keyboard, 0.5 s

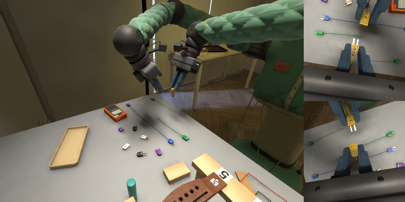R 22 249 526, 45 86 23, 46 0 -89, 16. L 88 253 555, -39 89 -23, -50 0 87, 15. Camera 417, -1 50 87, 100 2 0

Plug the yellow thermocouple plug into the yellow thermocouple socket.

R> d3 w1 x16 L> a17 r3 s6 e2 x15
